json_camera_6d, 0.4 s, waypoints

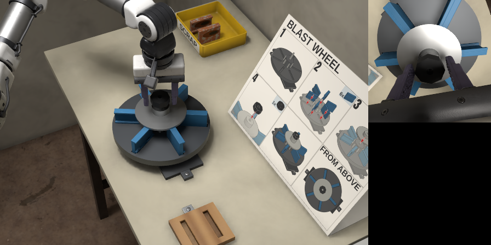R -56 -55 1283, 0 67 74, -100 5 -5, 55. Base. Camera 1036, 0 -68 -73
{"arm": {"position": [-0.056, -0.055, 1.283], "rotation": [0.072, 0.736, -0.673, -0.997, 0.050, -0.051], "gripper": 0.055}, "base": [0.000, 0.000, 0.000]}

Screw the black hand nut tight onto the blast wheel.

{"arm": {"position": [-0.056, -0.055, 1.283], "rotation": [0.846, 0.393, -0.359, -0.533, 0.623, -0.573], "gripper": 0.055}, "base": [0.000, 0.000, 0.000]}
